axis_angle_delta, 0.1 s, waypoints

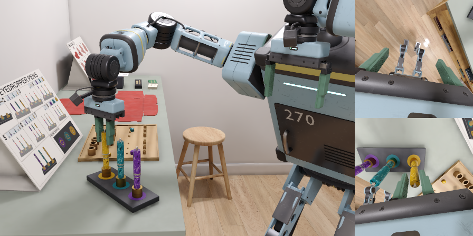R 551 -417 136, 1 -1 -100, 20 -98 1, 27. L 363 41 326, 0 0 -100, 0 -100 0, 110. Base. Camera 1083 393 526, -68 -66 -32, -71 71 2

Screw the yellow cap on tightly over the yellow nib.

right position: 0.0 0.0 0.0; rotation: 0.00 0.00 1.00 26.0
left position: 0.0 0.0 0.0
base: 0.0 0.0 0.0
